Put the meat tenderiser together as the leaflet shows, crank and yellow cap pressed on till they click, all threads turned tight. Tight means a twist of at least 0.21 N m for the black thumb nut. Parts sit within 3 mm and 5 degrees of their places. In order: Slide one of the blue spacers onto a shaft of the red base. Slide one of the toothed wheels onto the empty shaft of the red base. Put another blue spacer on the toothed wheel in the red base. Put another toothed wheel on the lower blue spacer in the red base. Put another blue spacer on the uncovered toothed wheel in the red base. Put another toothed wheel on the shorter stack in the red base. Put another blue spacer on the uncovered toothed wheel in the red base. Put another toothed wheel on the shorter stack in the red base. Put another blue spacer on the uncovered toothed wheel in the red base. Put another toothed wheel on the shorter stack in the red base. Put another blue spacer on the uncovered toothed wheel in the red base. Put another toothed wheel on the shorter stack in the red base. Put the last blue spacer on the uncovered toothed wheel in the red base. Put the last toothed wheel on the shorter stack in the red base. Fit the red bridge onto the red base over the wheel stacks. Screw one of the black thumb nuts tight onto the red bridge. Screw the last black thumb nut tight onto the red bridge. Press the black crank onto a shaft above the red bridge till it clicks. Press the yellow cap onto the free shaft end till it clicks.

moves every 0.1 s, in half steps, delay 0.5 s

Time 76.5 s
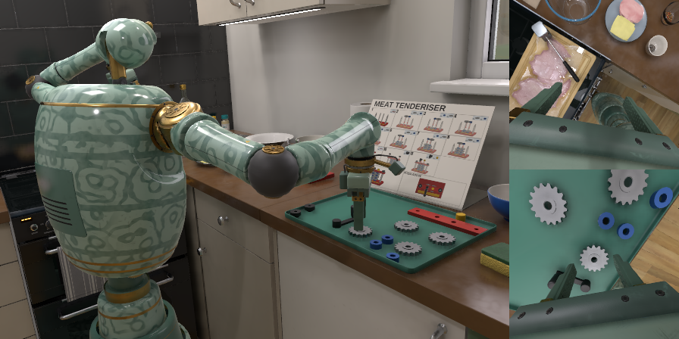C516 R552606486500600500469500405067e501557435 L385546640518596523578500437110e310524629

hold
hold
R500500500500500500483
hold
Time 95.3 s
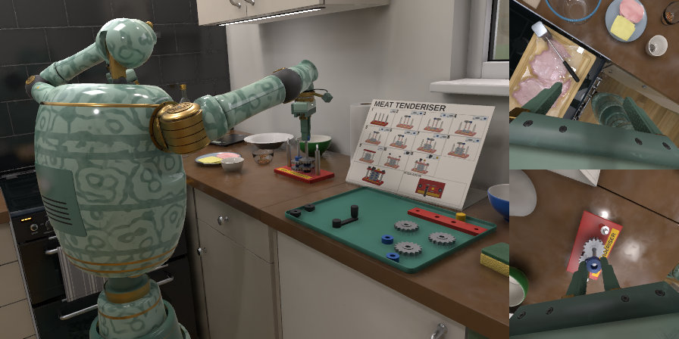C516 R537580611499600500461500408024e515528542 L385547640518596523578500437110e309524629

R498526498
hold
R500502500
hold
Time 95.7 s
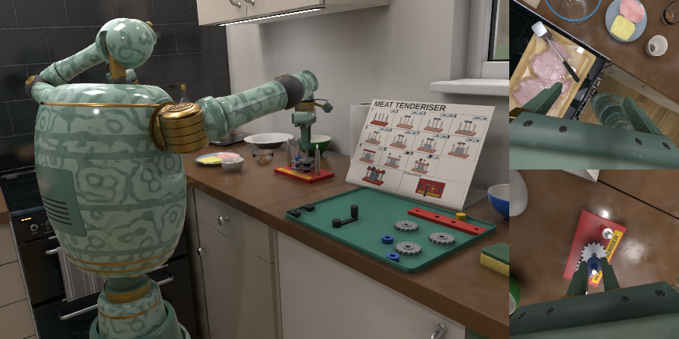C516 R537590611499600500461500408024e517533542 L385547640518596523578500437110e309524629

hold
R500498498500500500510
hold
hold
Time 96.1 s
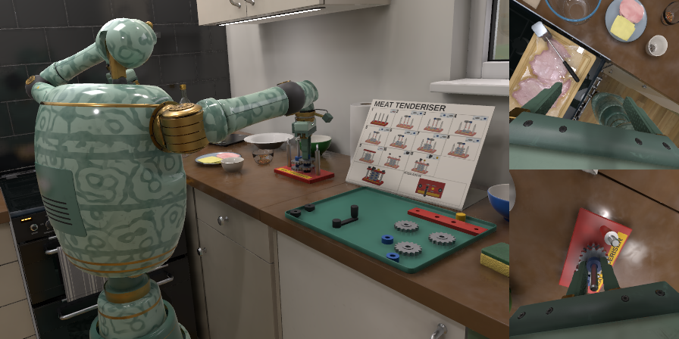C516 R537596611499600500461500408024e518537542 L385547640518596523578500437110e309524629

hold
R500494500
R500464500
R500430496
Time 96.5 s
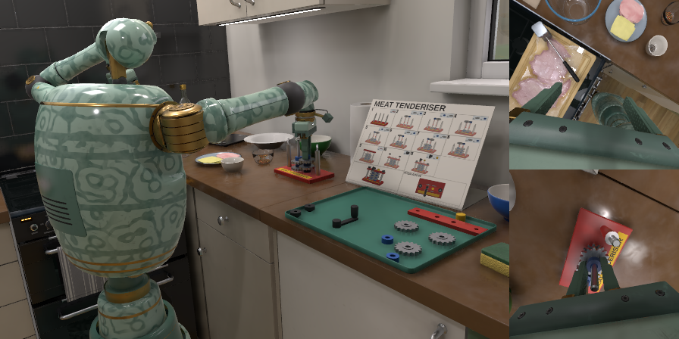C516 R537596611499600500461500408026e517537542 L385547640518596523578500437110e309524629

R507416475500502500500
R516422450500506500500
R529454422500510500500
R537484403500512500533
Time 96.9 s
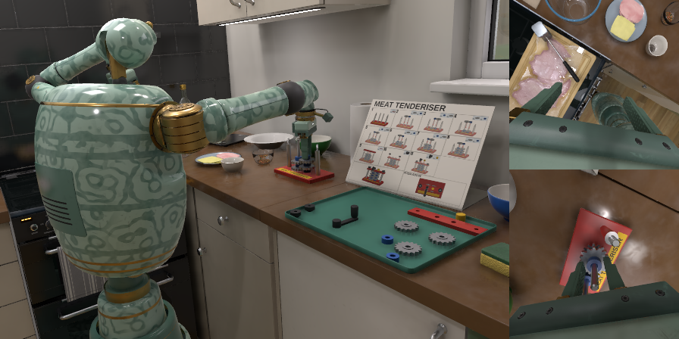C516 R537595611499600500461500408034e517536542 L385547640518596523578500437110e309524629

R540500393500514500500
R537504391498514500500
R536510393498514500500
R536520393498514500500
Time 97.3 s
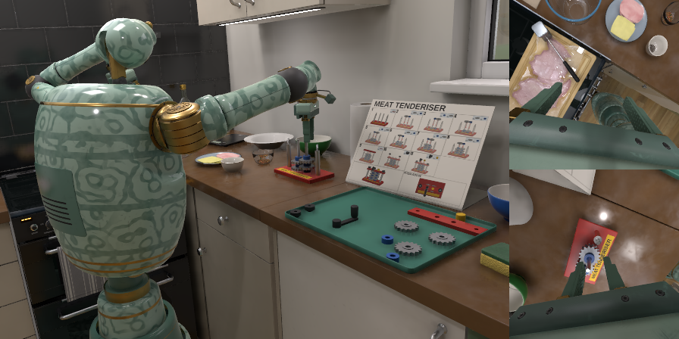C516 R539579604499600501459500409034e519527537 L385547640518596523578500437110e309524629

R538526393500514502500
R538528395500514502500
R536526397498514500500
R536524397498514500500
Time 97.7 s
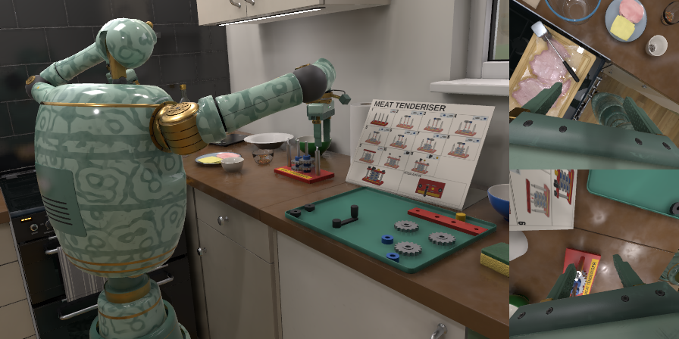C516 R548579582500600501450501413067e528525515 L385547640518596523578500437110e309524629

R536526395498514500500
R536526395498512500500
R536526395498512500500
R536526397500514500500
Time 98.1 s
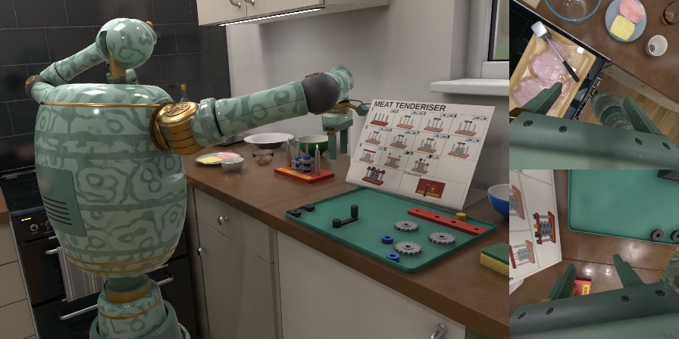C516 R556584559499600501441501419067e531529494 L385546639518596523578500437110e309524629

R536526397500514498500
R538526397498514498500
R538526397498514500500
R536526395498514500500
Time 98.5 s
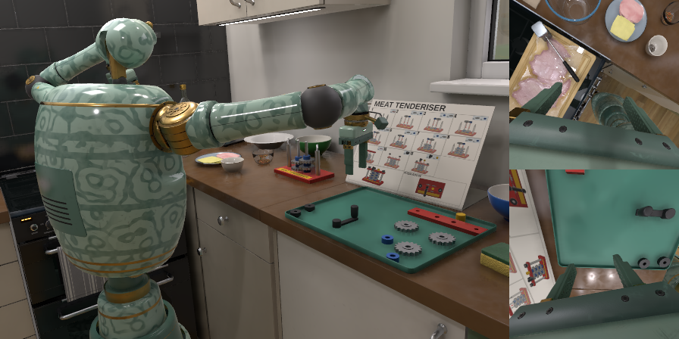C516 R564590537499600501433500425067e529534476 L385546639518596523578500437110e309524629

R536526395498514500500
R535528401500512498500
R527538424500510498500
R518546450498508500500
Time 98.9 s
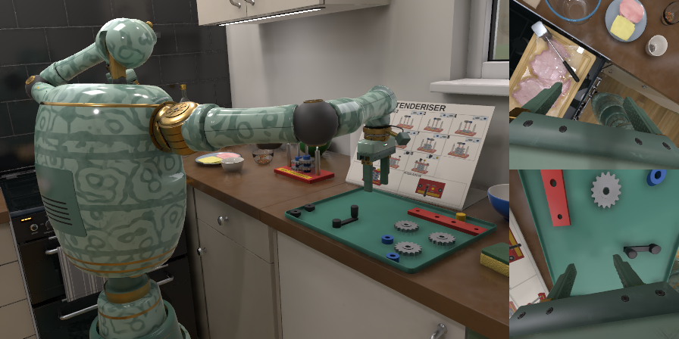C516 R572596515500600501426500433067e524540462 L385546639518596523578500437110e309524629

R509530475498506500500
R503510494
hold
hold
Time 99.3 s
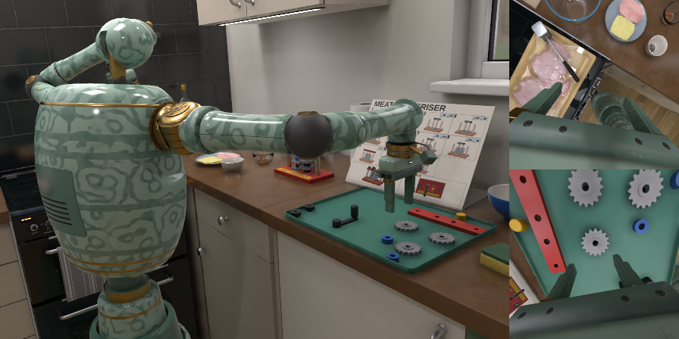C516 R579603493500600501420501440067e520545454 L385546639518596523578500437110e309524629

hold
hold
hold
R498500502
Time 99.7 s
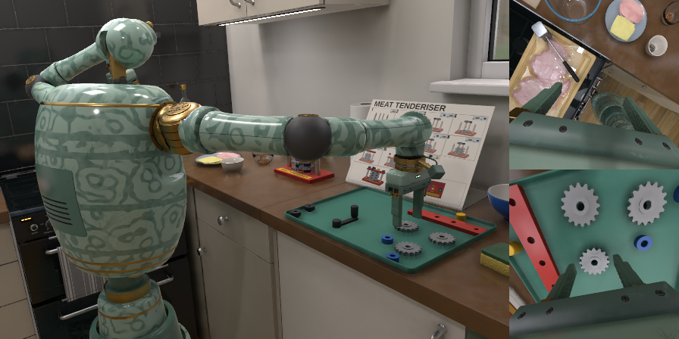C516 R581608489500600500418500443067e519546453 L385546640518596523578500437110e309524629

hold
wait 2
R500510498
R500520498500498500500
R500520500
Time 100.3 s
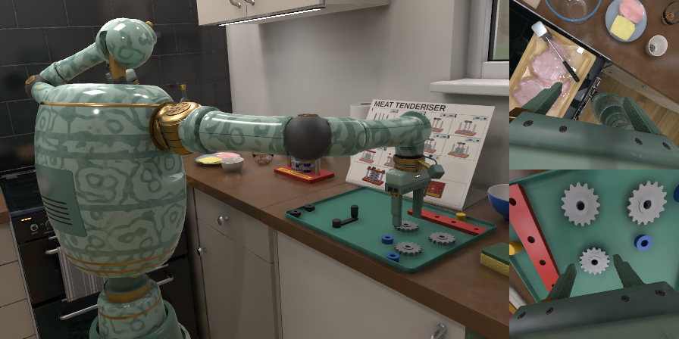C516 R581608489500600500418500443067e519546453 L385546640518596523578500437110e309524629

R498512500
R498506500
hold
hold
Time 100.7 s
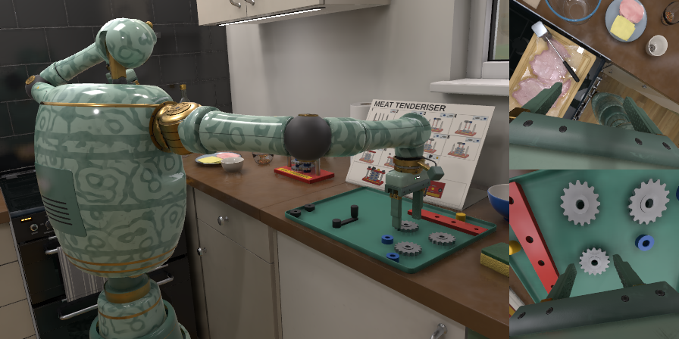C516 R581610489500600500418500443067e519546454 L385546640518596523578500437110e309524629

R500498498500500500484
hold
hold
R500500500500500500494
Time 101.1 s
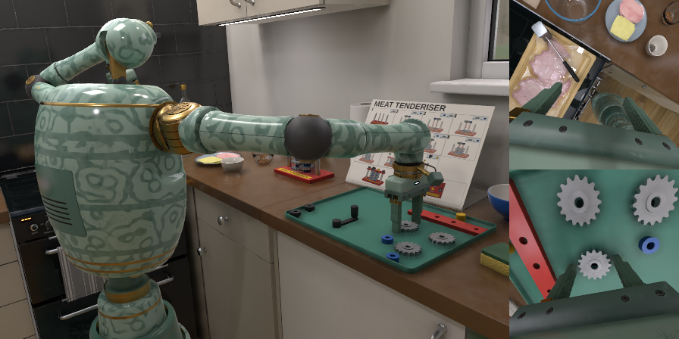C516 R581612489500600500418500442067e519546454 L385546640518596523578500437110e309524629

R500494502
R498470504
R493444513
R483438542502496500500
R472448572500492500500
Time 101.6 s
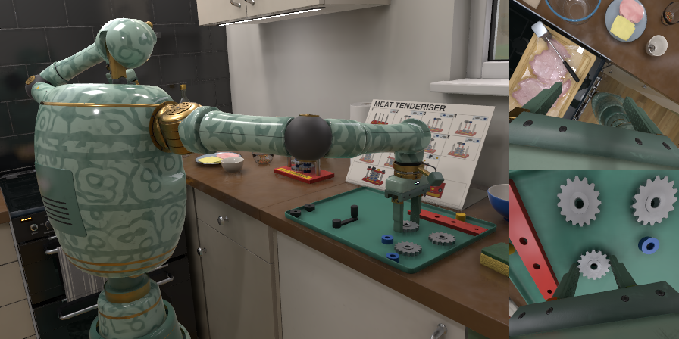C516 R581612489500600500418500442054e519546454 L385546640518596523578500437110e309524629

R466462591500488500500
R463470597500488500500
R461474597500488500500
R461474597500488502500e521472544 Le502500500
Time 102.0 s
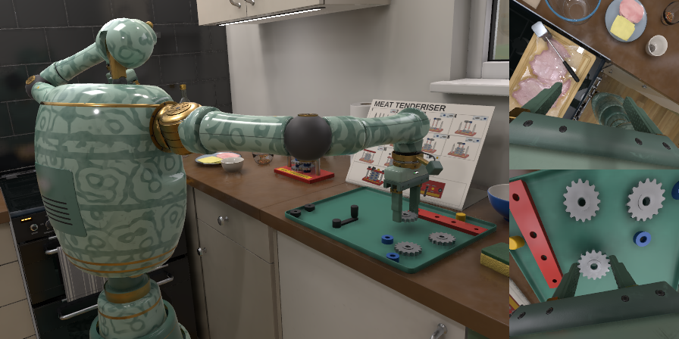C516 R580604491500600500418500442054e519546453 L385546639518596523578501437110e309524629

R461474599502488502500
R463474599502488500500
R461476597502488500500
R463474597502488500500
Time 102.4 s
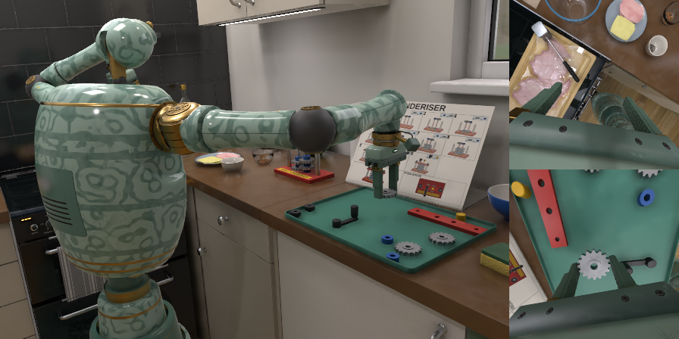C516 R573596510501600500424500435054e522543458 L385547640518596523578501437110e309524629

R461474597500488502500
R461474597500488502500
R463474597502488500500
R463474597502488500500
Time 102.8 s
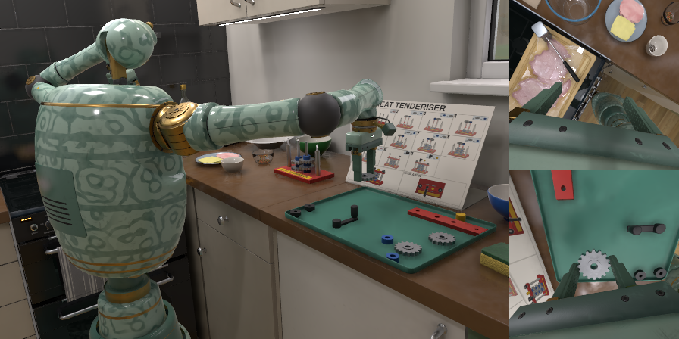C516 R565591532500600500430500429054e527537469 L385546640518596523578501437110e310524629

R463474597502488500500
R461474597502488500500
R461476597500488500500
R461476597500488500500
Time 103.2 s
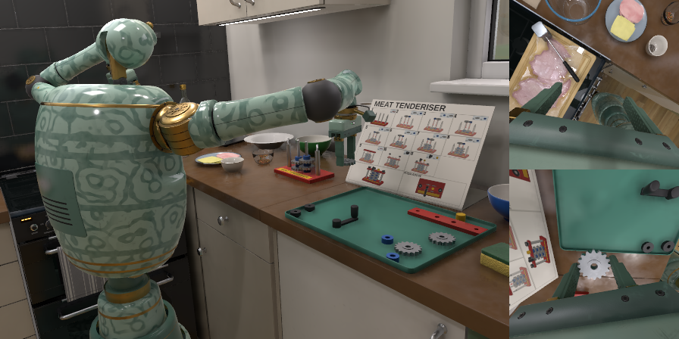C516 R557586553499600500436500423054e530532484 L385547640518596523578501437110e310524629

R461480597502488500500
R461486599502488500500
R461490599502488500500
R461492599502488498500
